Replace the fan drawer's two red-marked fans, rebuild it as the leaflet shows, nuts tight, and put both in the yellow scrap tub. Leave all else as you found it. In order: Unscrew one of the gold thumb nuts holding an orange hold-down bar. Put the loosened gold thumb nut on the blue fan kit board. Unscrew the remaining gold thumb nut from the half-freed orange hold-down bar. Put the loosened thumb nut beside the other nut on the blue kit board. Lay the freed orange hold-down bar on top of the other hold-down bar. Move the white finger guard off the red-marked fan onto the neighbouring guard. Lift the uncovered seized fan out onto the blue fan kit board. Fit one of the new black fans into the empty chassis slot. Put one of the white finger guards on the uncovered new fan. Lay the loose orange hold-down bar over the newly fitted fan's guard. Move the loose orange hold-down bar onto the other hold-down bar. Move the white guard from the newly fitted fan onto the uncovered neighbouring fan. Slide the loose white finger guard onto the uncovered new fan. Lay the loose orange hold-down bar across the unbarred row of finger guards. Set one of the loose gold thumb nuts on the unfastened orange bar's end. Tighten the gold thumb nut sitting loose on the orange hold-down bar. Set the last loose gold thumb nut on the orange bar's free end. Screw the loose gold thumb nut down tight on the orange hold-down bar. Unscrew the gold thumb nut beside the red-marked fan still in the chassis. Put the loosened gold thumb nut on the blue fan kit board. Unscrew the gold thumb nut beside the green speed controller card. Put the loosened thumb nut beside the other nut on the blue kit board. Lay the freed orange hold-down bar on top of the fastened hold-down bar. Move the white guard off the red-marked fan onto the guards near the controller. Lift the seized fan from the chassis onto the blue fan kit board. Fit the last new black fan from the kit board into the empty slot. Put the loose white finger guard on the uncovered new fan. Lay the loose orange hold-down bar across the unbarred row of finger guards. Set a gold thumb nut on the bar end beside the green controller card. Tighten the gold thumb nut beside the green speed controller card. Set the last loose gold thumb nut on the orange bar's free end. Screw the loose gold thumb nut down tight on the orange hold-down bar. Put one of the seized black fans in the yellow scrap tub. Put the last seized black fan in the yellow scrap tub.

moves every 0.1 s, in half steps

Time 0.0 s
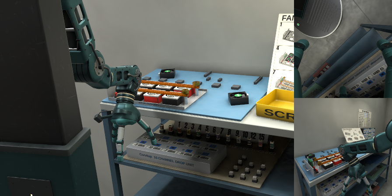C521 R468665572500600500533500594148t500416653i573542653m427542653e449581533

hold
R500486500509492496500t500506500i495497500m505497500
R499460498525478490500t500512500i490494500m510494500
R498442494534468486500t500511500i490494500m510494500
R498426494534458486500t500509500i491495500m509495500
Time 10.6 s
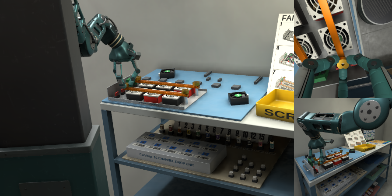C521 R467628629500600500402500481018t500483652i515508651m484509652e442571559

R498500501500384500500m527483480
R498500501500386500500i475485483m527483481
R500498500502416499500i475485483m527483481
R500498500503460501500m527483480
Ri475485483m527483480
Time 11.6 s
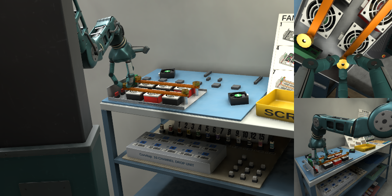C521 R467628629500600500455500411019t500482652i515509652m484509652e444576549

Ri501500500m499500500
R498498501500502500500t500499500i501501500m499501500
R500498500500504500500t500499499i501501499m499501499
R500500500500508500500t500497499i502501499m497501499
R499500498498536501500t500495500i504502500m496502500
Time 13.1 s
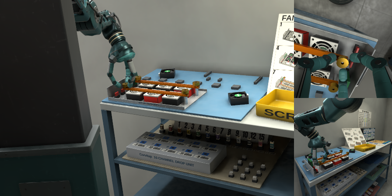C521 R467628629500600501437499578033t500475653i522513653m479512652e445553578

R501500497504602500500
R501498497509610501500
R501500497508614503500
R501500497506614504500
R502498499501614504500
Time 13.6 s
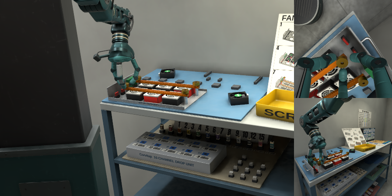C521 R467628629502600506532494595033t500475653i522513653m479512652e455541585

R501502497498614505500
R501500502494616507500
R500502500492614507500
R501498502496610506500
R501500497499606503500
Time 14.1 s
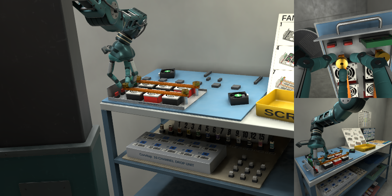C521 R467627630500600500597500522033t500475653i522513653m479512652e460551576

R499500496500608500500
R499502496500612500500
R497502497502614499500
R499500498502614499500
R500500500500614500500
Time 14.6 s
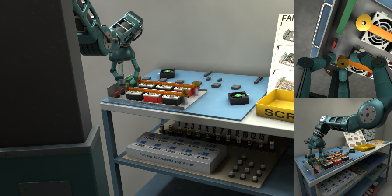C521 R467628629500600500570499429033t500475653i522513653m479512652e454569557

R500500500500616500500
R498500501502616499500
R498500501502610499500
R498498501502572499500
R498498501502528499500
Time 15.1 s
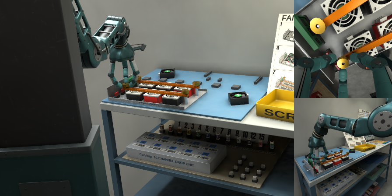C521 R467627629500600500494500400033t500475653i522513653m479512652e447575549

hold
hold
R501502502498498501500t500502500i498499500m501499500
R500502500498496501500t500505500i495497500m504498500
R500500500498496501500t500505500
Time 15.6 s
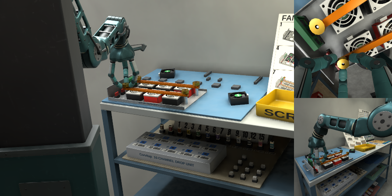C521 R467628629500600500495500400028t500478653i519511653m481511652e447575549

R500500500498494501500t500505500i495497500m504498500
R500500500500492500500t500505500i495497500m504498500
R500500500500484500500t500505500i499499500m499500500
R500502500500448500500t500502499i496498498m503498499
R500502500498408501500t500507496i490494494m509495495
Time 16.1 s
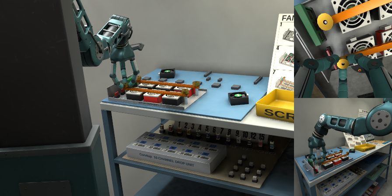C521 R467628629500600499513499401022t500482653i517510653m482510653e448575550

R500500500499386503500t500511494i485491491m515491492
R500500500501378502500t500514493i483490490m516491491
R500500500501376502500m515491492
R500498500501376502500i484491491
R500498500501376502500t500513494
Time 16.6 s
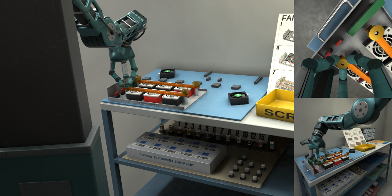C521 R467628629500600499597499476019t500482652i515509652m484509652e457564563

R501498502501380502500
R500498500500400500500
R500498500500424500500
R500498500502436499500
R500498500504438499500
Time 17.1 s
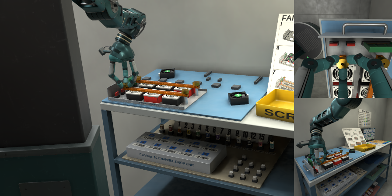C521 R467628629500600501586499551019t500482652i515509652m484509652e461547579

R499498498505420496500e490444540
R499498498506396493500
R499498498504380494500e465482520
R500498500500378496500
R500498500495376498500
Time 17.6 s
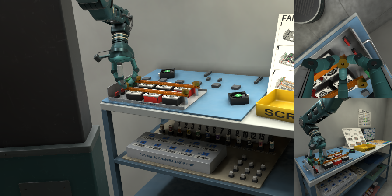C521 R467628629501600505516495599019t500482652i515509652m484509652e455539586

R501498502491378499500
R501500504491402499500i485490492m514491492e465536481
R501500502495430498500
R502498499499450498500
R503498501500454500500
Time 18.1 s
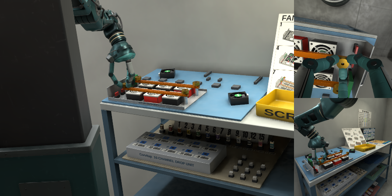C521 R467628629500600500441500581019t500482652i515509652m484509652e447549582

R503500501500454500500t500514493i485490491m514491492
R501500502500438500500i485490491m513491492
R501500502502408499500i485489491m513491493
R501500502503386501500i485489491m513491493
R501500502501378502500i485489491m513491493
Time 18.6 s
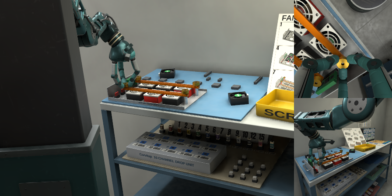C521 R467628629499600499403500524019t500482652i515509652m484509652e442563569

R501500502500376500500i485489491m513491492
R501500502503376501500i485489491m513491492
R500500500503378501500i485489491m513491492
R500500500503382501500i485489491m513491493
R501500502502402499500i485489492m513491493
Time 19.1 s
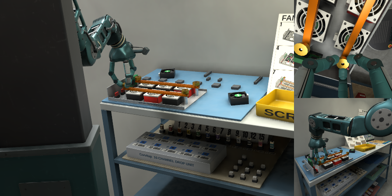C521 R467628629499600499442499418019t500482652i515509652m484509652e443575552

R501500502502448499500i485489492m513491493
Ri485489491m513490492
R501500502500498500500i485489491m514490492
Ri485489491m513490492
Ri485489491m513490492
Rt500508496i491493495m508494496
Rt500501499i498499499m502499499
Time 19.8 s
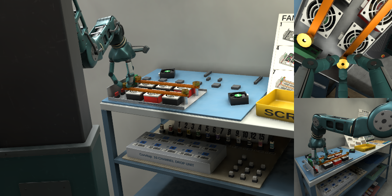C521 R467628629500600500455500411020t500482652i516509653m484509652e444575550

R501498502500504500500t500499500i501500500m499500500
Rt500499500i501501500m499501500
R501500502498504501500t500498500i501501500m499501500
R500500500498508501500t500497500i501501500m498501500
R500502500500526500500t500495500i504502499m496502500
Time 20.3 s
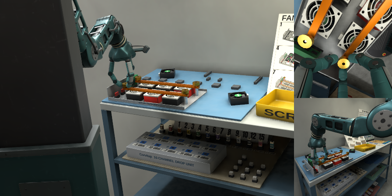C521 R467627629500600500450500413027t500479652i519511653m481511652e444575550

R499502498499564498500i504502499
R499502498497598499500i503502499m498501500
R498498501499612498500i501501500
R499500503499616498500
R499500503499616498500
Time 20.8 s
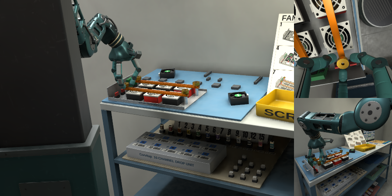C521 R467628629500600499401500486033t500476652i522513652m478512652e442570560

R501500502500614500500
R501498502500614500500
R503498501499608498500
R502498499499592498500
R500500500500578500500
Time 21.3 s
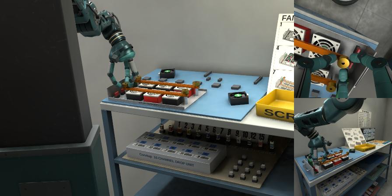C521 R467628629500600500430500571033t500476652i522513652m478512652e445555577

R500500500500574500500
R500498500504586500500e531410554
R501498497509604501500e537438531
R500500494509614501500
R500500496505616502500e538494494
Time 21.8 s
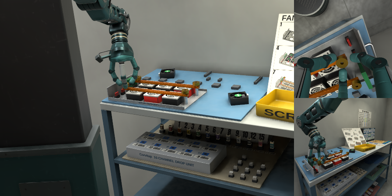C521 R467627629502600505510495599033t500476652i522513652m478512652e453539587

R501500497501614504500
R502500499498614505500e535506485
R500502500494614507500e530530472
R501502502492614507500
R501500502495604504500
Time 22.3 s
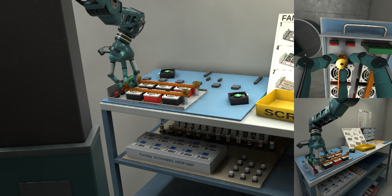C521 R467627630501600500590500543033t500476652i522513652m478512652e461544581

R499500498499594503500
R499500496500592500500
R501500497500602500500
R499500498500612500500
R499500498500614500500
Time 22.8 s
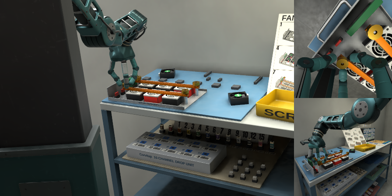C521 R467627629500600499589500454033t500476652i522513652m478512652e457564563

R500500500499614498500
R500500500501614497500
R497500499501614497500
R497500499502616499500
R499500503502594499500
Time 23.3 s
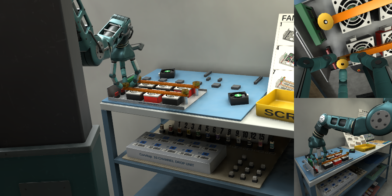C521 R467627629500600499506499400033t500476652i522513652m478512652e448574550

R499500503502550499500
R499500503500516500500
hold
R499500498
hold
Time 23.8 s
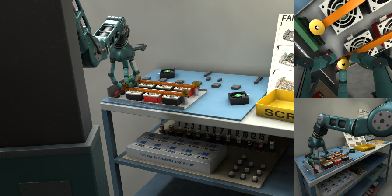C521 R467627630500600500493500400033t500476652i522513652m478512652e446575549

hold
R500500500
Rt500502500i498499500m502499500
R500500500500498500500t500504500i496498500m504498500
R499500498500496500500t500504500
R499498498500496500500t500504500i496498500m504498500
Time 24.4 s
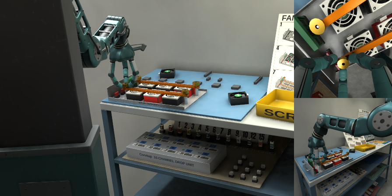C521 R467627629500600500494500400028t500478652i520511652m481511652e446575549

R500498500500494500500t500504500i496498500m504498500
R500500500500492500500t500499500i496498500m504498500
R500500500500488500500t500499500i496498500m501500500
R499500498500452500500t500504498i495497497m505497497
R500502500500410500500t500510496i489494494m511493494
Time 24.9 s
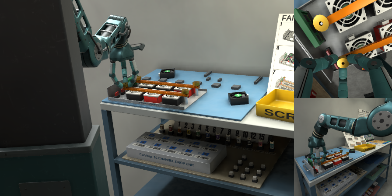C521 R467627629500600499504499400023t500479652i517510653m483510653e448575549

R501500502500386500500t500511496i488493493m513493493
R501500502501378502500t500512495i487492493m513492493
R501500504501376502500t500513495i485491492m514492493
R501498504501376502500t500513494i484491491m515491492
R501498502500376500500
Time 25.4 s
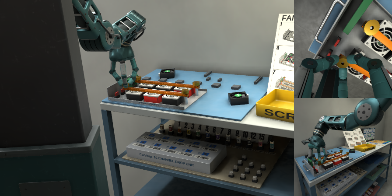C521 R467627629500600500588499453019t500482652i515509652m485509652e457565562

R499500503500378500500
R499498503500388500500
R499498503502402499500
R499500503503406497500
R498498501504396494500
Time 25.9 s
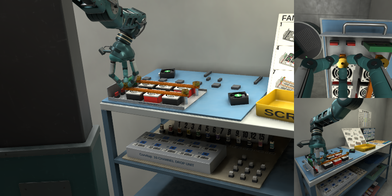C521 R467627629500600502583499556019t500482652i515509652m485509652e461545580

R498498501507384491500e472466532
R498500501503378492500
R498498501500376494500e459506509
R498498501494374496500
R499500503490378497500
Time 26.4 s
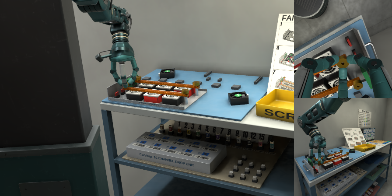C521 R467627629499600504490496599019t500482652i515509652m484509652e452541586

R498500501492396497500
R500498500497414497500
R499498498500426496500i485492492m515492492
R500500500501416497500
R500500500502396499500
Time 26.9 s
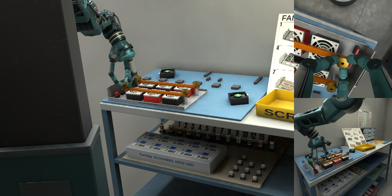C521 R467627629499600499421500561019t500481652i515509652m485509652e445556576

R500500500502380499500
R499500498503376497500
R502500499503374497500
R502500499504374499500
R502500499502378499500
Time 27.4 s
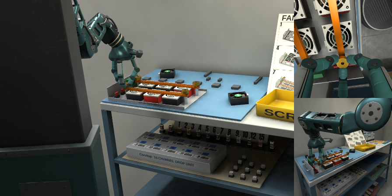C521 R467627629499600498405499468019t500481652i515509652m485509652e442572557

R502498499504382499500
R503498501504402499500
R503498501504446499500
hold
hold
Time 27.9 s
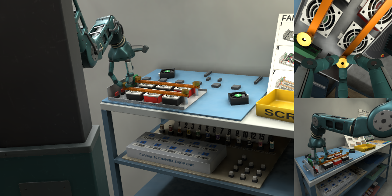C521 R467627629500600499455499411019t500481652i515509652m485509652e444575550

Rt500510496i490494495m511495495
R501500504500504500500t500504498i496498498m505498498
R501500504500508500500t500499500i500500499m499500500
R503500501500516500500i501500500
R501500502500552500500t500498500i501500500m499501500
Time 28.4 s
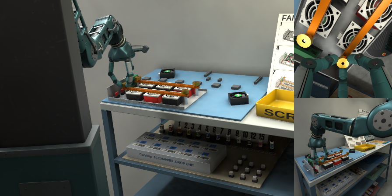C521 R467627629500600499449499414023t500480652i517510652m483510652e444575550

R501500502500590500500t500498500i501501500m499501500
R499500503502610499500t500496500i503502500m497501500
R498500501501614497500t500497500i503502500
R498500501499616498500
R501498502500616500500i502501500
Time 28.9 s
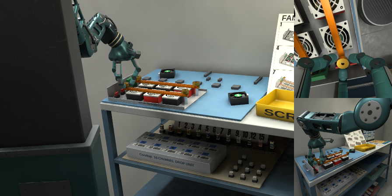C521 R467627629500600500401500489030t500476652i520511652m480511653e441569562

R501498502500616500500m499501500
R501500502499614498500
R501500502497604499500
R500500500500594500500
R501498497503594501500
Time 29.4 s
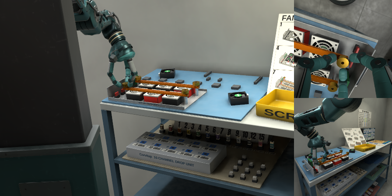C521 R467627630500600500435500576032t500476652i521512652m479512653e446551580

R501500497507602502500
R501498497509612501500t500499500
R501500497507616502500e538464511
R501500497503614503500
R502500499500614504500
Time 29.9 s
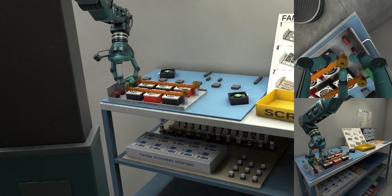C521 R467627629502600505518494598032t500475652i521512652m479512653e455540586

R500500500496614506500e532520477
R501498502494616507500
R500500500494612507500
R500500500497606503500
R501502497500602500500
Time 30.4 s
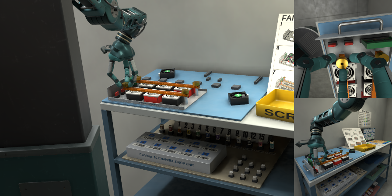C521 R467627630501600500596500527032t500475652i521512652m479512653e460552575

R499502496500606500500
R499500498500612500500
R499500498500614500500
R499500498502614499500
R499500498502616499500
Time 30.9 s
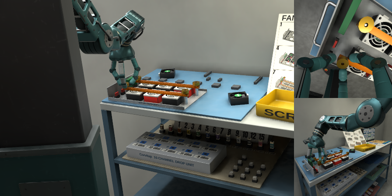C521 R467627629500600499575499434032t500475652i521512652m479512653e454569557

R498500501502616499500
R498500501500614500500
R498500501500604500500
R499500503502564499500
R499500503502524499500
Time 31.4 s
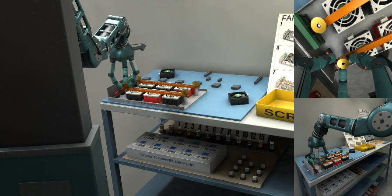C521 R467627629500600500495500400032t500475652i521512652m479512653e447575549

hold
hold
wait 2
R499500498
R499500498
R499500498
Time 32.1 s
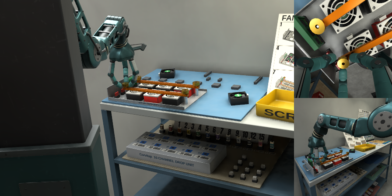C521 R467627629500600500493500400032t500475652i521512652m479512653e446576549

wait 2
Rm501499500
R500500500499498498500t500505500i496498500m505497500
R500500500499496498500
R500500500498494501500t500505500i496498500m505497500
Rt500505500i496498500m505497500
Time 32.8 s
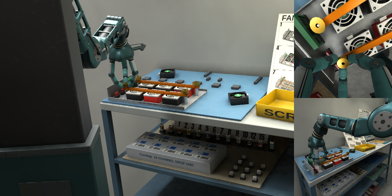C521 R467627629501600500495500400024t500479652i518511652m483510653e446575549

R500500500500494500500t500500501i496498500m501499500
R500500500500484500500t500501500i499499500m502499499
R502500499500446500500t500506497i493496496m509495495
R502500499500408500500t500510495i489493494m513492493
R503500501501386502500t500511495i488493493m513492493
